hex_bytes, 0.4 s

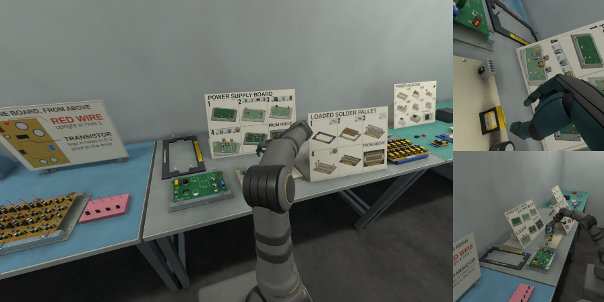R 169 445 555, 2 99 14, -77 -7 63, 19, tips 13 17 105, 13 61 106, 5 36 62. Base. Camera 528, 0 60 80, 100 0 0

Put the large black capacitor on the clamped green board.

77071A8A686C8D46F7C3B800800800800800800800800800800800800
